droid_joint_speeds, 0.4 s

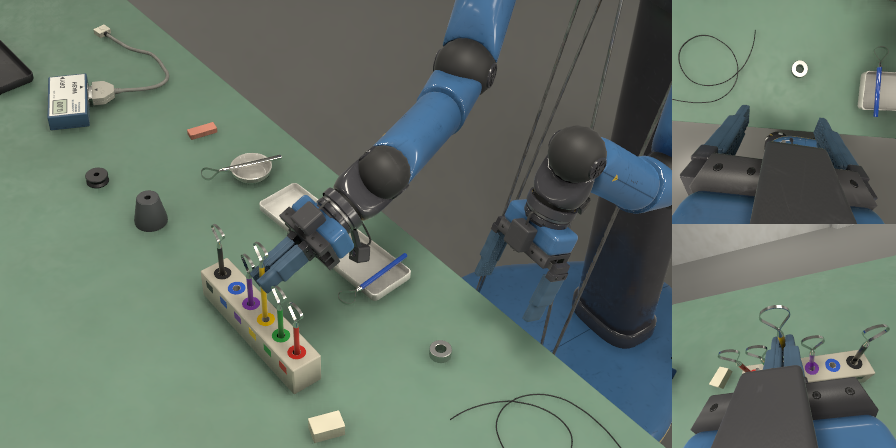R joints -30 32 69 -38 -42 41, 756 71 134, 93 6 -37, 6 -100 0, 7. L joints 6 0 132 3 -109 -5, 464 248 97, 39 0 -92, 0 -100 0, 94. Torso joints 635. Camera 1256 1006 1227, -40 -61 -68, -83 55 0

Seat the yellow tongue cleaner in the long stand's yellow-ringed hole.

[0.00, -0.01, -0.01, -0.01, 0.01, 0.01, 1.00, 0.00, 0.00, 0.00, 0.00, 0.00, 0.00, 0.00, 0.000]
